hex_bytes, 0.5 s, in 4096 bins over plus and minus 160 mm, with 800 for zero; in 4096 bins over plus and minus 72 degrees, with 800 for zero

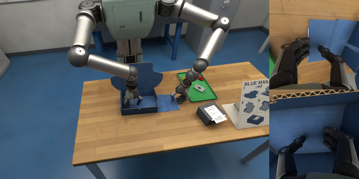R -48 849 669, -1 100 -1, -100 -1 -8, 50, tips 0 -33 144, 23 34 146, 0 34 146, -23 34 146. L 256 847 692, -29 96 -3, -95 -29 -7, 22, tips 0 20 145, 23 -21 146, 0 -20 147, -23 -20 147. Base. Camera 869, -3 72 69, 100 4 0

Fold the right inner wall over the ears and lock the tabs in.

8088087FE8008008009788007E68068007E98028008008008008008008038677127AB8057F9EB28008008008008228028008147F580080F7FB8007FF7FE
